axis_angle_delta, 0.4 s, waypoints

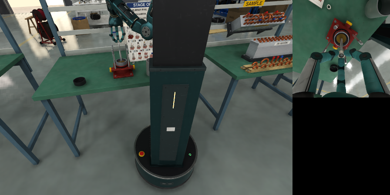R 308 341 1030, 0 1 -100, -97 -23 0, 16, tips 0 -16 152, 15 8 152, -13 8 152. Base. Camera -720 102 1328, 79 5 -62, 3 -100 -3

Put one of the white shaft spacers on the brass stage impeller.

position: 0.0 0.0 -7.9; rotation: 0.15 -0.99 0.01 0.5; gripper: 0.1; thumb: 0.0 0.7 -0.3; index: -0.7 -0.4 -0.4; middle: 0.7 -0.4 -0.4
base: 0.0 0.0 0.0
